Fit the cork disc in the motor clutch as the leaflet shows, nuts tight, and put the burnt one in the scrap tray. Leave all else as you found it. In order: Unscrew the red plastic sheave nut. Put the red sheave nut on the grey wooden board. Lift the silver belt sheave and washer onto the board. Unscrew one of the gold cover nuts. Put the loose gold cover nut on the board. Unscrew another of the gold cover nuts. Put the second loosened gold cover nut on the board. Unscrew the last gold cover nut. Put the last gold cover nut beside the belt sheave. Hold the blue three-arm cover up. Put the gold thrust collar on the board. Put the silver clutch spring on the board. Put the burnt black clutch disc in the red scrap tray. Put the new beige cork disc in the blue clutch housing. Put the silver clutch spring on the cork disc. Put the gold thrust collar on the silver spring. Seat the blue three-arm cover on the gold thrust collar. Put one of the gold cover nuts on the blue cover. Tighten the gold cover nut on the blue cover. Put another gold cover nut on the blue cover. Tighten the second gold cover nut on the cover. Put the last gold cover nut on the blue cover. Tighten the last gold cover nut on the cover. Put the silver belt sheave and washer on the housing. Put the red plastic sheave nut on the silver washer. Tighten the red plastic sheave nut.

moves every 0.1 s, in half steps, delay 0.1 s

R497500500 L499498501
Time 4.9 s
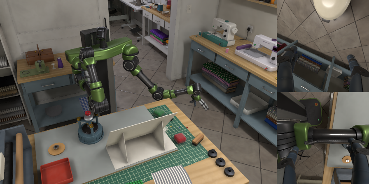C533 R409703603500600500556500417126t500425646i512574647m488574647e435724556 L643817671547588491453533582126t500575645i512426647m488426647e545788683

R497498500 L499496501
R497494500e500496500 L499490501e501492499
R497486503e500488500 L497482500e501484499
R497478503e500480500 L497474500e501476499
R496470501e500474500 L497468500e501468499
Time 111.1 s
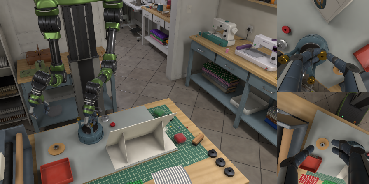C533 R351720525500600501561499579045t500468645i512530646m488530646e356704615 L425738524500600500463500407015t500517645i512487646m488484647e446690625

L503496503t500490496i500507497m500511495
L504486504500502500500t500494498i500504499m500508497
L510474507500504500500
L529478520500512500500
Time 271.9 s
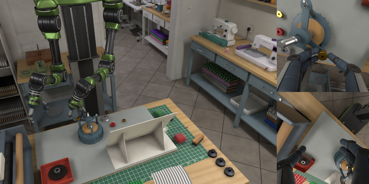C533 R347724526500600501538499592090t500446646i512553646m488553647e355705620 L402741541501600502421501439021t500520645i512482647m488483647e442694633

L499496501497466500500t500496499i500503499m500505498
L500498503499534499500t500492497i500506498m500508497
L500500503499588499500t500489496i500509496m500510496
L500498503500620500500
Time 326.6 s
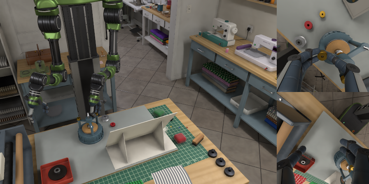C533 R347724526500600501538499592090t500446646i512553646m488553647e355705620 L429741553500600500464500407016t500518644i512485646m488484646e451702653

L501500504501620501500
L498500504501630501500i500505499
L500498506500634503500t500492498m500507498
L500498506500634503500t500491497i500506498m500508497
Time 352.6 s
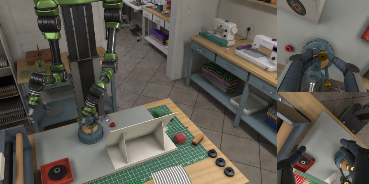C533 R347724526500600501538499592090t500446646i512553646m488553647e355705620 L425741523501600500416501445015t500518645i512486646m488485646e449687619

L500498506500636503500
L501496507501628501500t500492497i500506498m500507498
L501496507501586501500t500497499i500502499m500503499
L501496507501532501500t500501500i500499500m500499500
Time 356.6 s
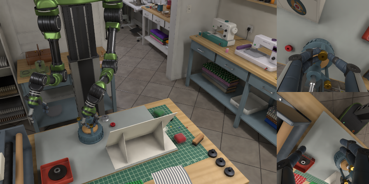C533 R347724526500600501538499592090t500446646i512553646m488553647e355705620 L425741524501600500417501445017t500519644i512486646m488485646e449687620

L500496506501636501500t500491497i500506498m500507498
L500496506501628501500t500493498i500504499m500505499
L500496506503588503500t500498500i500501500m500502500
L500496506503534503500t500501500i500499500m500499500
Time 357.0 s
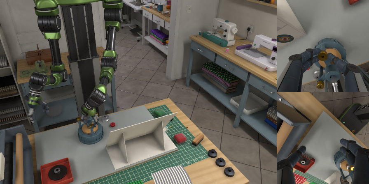C533 R347724526500600501538499592090t500446646i512553646m488553647e355705620 L425741524501600499403501524016t500519644i512486646m488485646e449674606

L501498504501464501500t500502500i500498500m500498500
L501498504500412500500t500503500i500497500m500497500
L501498504500380500500t500503500i500497500
L500496503499370501500i500496500m500496500
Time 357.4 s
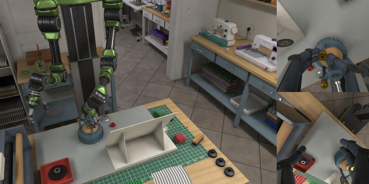C533 R347724526500600501538499592090t500446646i512553646m488553647e355705620 L425741524501600500402501518021t500521645i512483646m488483647e449675607

L501498501499366501500i500496500m500496500
L501498501497366500500t500498501i500504501m500505500
L500498500497366500500t500497501i500504500m500505500
L500498500497376500500t500497501i500505500m500505500
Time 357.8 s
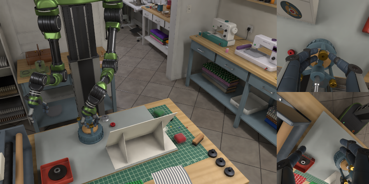C533 R347724526500600501538499592090t500446646i512553646m488553647e355705620 L425741524501600501420501440026t500523645i512480646m488480647e449687620

L500496500496414501500t500495500i500503500
Lt500499500i500501500
L501498501499486499500t500495498i500504499m500505498
Lt500492497i500507497m500509497
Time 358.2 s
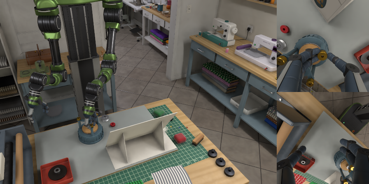C533 R347724526500600501538499592090t500446646i512553646m488553647e355705620 L425741523499600500466500406019t500519646i512484647m488483647e446690625

Lt500490496i500509497m500511496
Lt500492497i500507497m500509497
L500498503499508499500t500492497i500507498m500510497
L500498503500548500500
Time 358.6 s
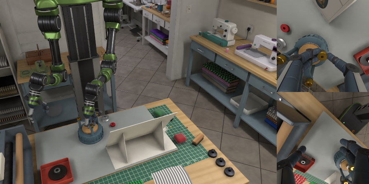C533 R347724526500600501538499592090t500446646i512553646m488553647e355705620 L425741523500600500467500406016t500518645i512486646m488484647e446690625

L501498504500590500500
L500498503501620501500
L498498504500632503500
L498498504500636503500t500489496i500507497
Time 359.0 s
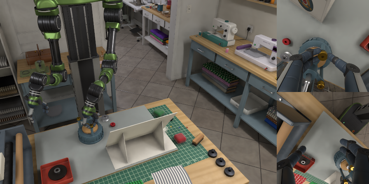C533 R347724526500600501538499592090t500446646i512553646m488553647e355705620 L425741524501600501430501429016t500518645i512486646m488485646e448688622

L500498506500636503500m500509496
L500498506500634503500
L500496506501626501500t500492497i500505498m500507497
L501496507501586501500t500497499i500502499m500502499
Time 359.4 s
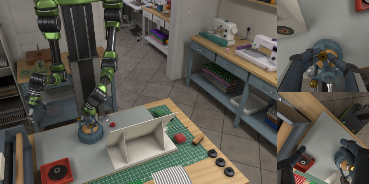C533 R347724526500600501538499592090t500446646i512553646m488553647e355705620 L425741524501600500400501505015t500518645i512487646m488485646e449678609

L501496507501534501500t500501500i500499500m500499500
L501498504500464500500t500502500i500498500m500498500
L501498504500410500500t500504500i500497500m500497500
L501498504500380500500t500504500i500496500m500496500
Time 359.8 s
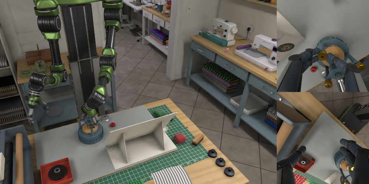C533 R347724526500600501538499592090t500446646i512553646m488553647e355705620 L425741524501600500406500534019t500520645i512484646m488483646e449672604

L501496501499368501500t500505500i500494500m500494500
L500496500497366500500t500501500
L500498500497366500500t500497500i500504500m500505500
L500498500497366500500t500491500i500504500m500505500
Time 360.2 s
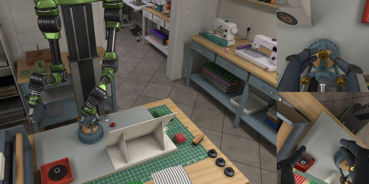C533 R347724526500600501538499592090t500446646i512553646m488553647e355705620 L425741524501600501409501458029t500524645i512479646m488478646e449685617

L501496499496374501500t500497501i500504500
L499496499494414500500t500501500i500500501m500501500
L500496500494464500500t500498498i500502499m500502499
L500498503497532500500t500494497i500505498m500505498
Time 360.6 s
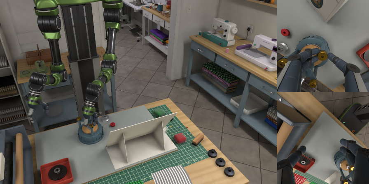C533 R347724526500600501538499592090t500446646i512553646m488553647e355705620 L425741523500600501461501408021t500521646i512483647m488482647e447690625

L501500504500588500500t500490496i500508497m500508497
L501498504500622500500
L500498503500634500500t500491497
L500498503499636501500
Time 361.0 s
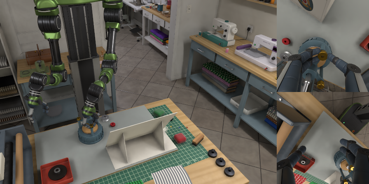C533 R347724526500600501538499592090t500446646i512553646m488553647e355705620 L425741524501600501430501429016t500519644i512485645m488485645e448688622

L501496504500636503500
L501496504500636503500
L501496504501628501500t500493498i500504499m500504499
L500496506503588503500t500498500i500501500m500501500
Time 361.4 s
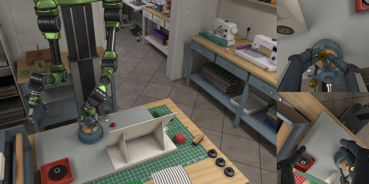C533 R347724526500600501538499592090t500446646i512553646m488553647e355705620 L425741524501600499400501505016t500518644i512485645m488485645e449678610

L500496506503534503500t500501500i500499500m500499500
L501498504501466501500t500502500i500498500m500498500
L503498503500412500500t500503500i500498500m500498500
L503498503500380500500
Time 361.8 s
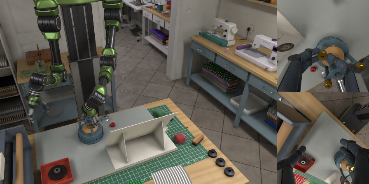C533 R347724526500600501538499592090t500446646i512553646m488553647e355705620 L425741524500600500406500533019t500520644i512484646m488483646e449672604

L500496503500370500500
L500498503499368501500
L499498501497368500500t500499501i500503501m500502501
L501498501497368500500t500498501m500503501
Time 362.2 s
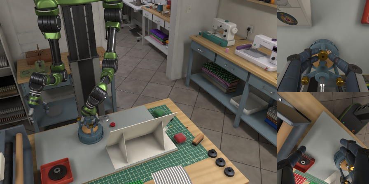C533 R347724526500600501538499592090t500446646i512553646m488553647e355705620 L425741524501600501409501458023t500522644i512482646m488482646e449685617

L500498500497374500500t500497501
L500498500496414501500t500496501
L500498500497464500500t500499500i500501499
L500498503499532499500t500496498i500505498m500506498
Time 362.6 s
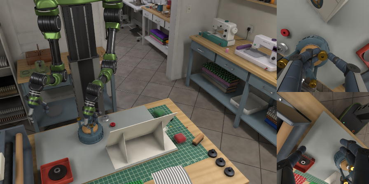C533 R347724526500600501538499592090t500446646i512553646m488553647e355705620 L425741523500600501461500408019t500520646i512485647m488483647e447690625

L500498506501588499500t500493497i500509497m500510497
L500498503500622500500t500490496i500510497m500511496
L500498503499632501500m500508497
L498498504500634503500t500489496m500508497
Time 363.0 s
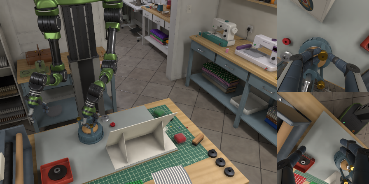C533 R347724526500600501538499592090t500446646i512553646m488553647e355705620 L425741524501600501429501429016t500519645i512487646m488486647e448688622

L498496504500636503500m500509497
L500496506501636501500i500509497
L500496506501628501500t500492498i500507498m500506498
L500496506501586501500t500497499i500502499m500502499
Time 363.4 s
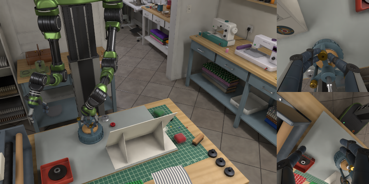C533 R347724526500600501538499592090t500446646i512553646m488553647e355705620 L425741524501600500400501505016t500519645i512487647m488486647e449678609

L500496506501532501500t500501500i500499500m500499500
L501498504501464501500t500502500i500498500m500498500
L501498504500412500500t500504500i500497500m500497500
L501498504500380500500t500504500i500496500m500497500
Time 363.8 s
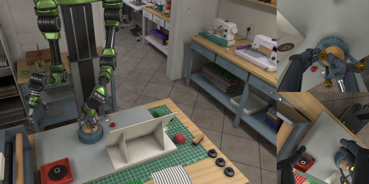C533 R347724526500600501538499592090t500446646i512553646m488553647e355705620 L425741524501600500406501534019t500520645i512485647m488483647e449672604

L500496503499368501500t500504500i500492499m500494499
L500496500499366501500t500501501i500494500m500495500
L500498500497366500500t500496501i500505500m500505500
L501498499497366500500t500496500i500504500m500505500
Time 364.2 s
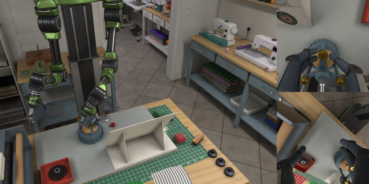C533 R347724526500600501538499592090t500446646i512553646m488553647e355705620 L425741524501600501409501458029t500524645i512478646m488478646e449685617

L501498499494374500500t500494500i500505500m500505500
L500496500494414500500t500494500i500504500m500503500
Lt500496499i500503499m500503499
L501498501497486500500t500494497i500505498m500506498
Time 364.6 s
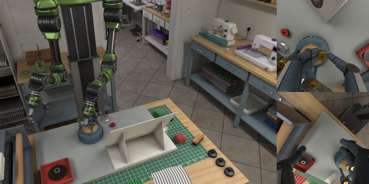C533 R347724526500600501538499592090t500446646i512553646m488553647e355705620 L425741523500600501461500408019t500519646i512483647m488483647e446690625

Lt500493496i500506497m500507497
Lt500492497i500507498m500508497
hold
L501496501500508500500t500492498m500508498
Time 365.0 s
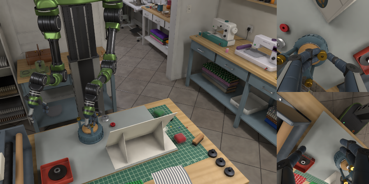C533 R347724526500600501538499592090t500446646i512553646m488553647e355705620 L425741523500600500467500406016t500518645i512485646m488484646e446691626

L501498504501548499500
L501498504501590499500t500491497i500507498
L501498504500622500500t500490496i500508497m500508497
L501498504499632501500t500488496i500508497m500508497
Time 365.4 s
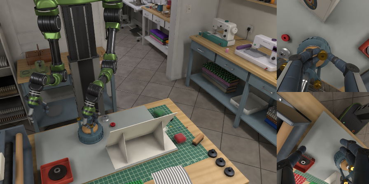C533 R347724526500600501538499592090t500446646i512553646m488553647e355705620 L425741524501600501437501422016t500518645i512485646m488485646e447689624

L501498504500636503500
L501496504500636503500m500508497
L501496504501636501500
L501496504501628501500t500491497i500506498m500506498
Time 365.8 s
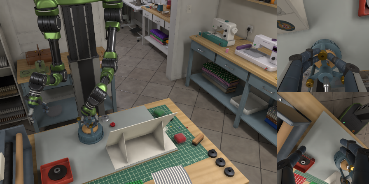C533 R347724526500600501538499592090t500446646i512553646m488553647e355705620 L425741524501600499400501494016t500518645i512485646m488486646e449682613

L501496504503588503500t500497499i500502499m500502499
L501496504503534503500t500501500i500499500m500499500
L501498504501466501500t500502500i500498500m500498500
L500498503500412500500t500503500i500497500m500497500
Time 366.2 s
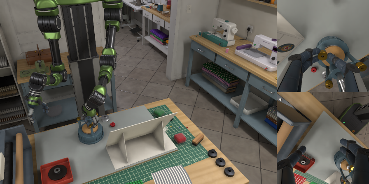C533 R347724526500600501538499592090t500446646i512553646m488553647e355705620 L425741524500600500407500538019t500520645i512484646m488484647e449670602

L501498504500380500500t500504500i500496500m500496500
L501498504499370501500t500504500i500494500m500494500
L500498503499368501500t500502500
L499498501499368501500t500495500i500504500m500505500
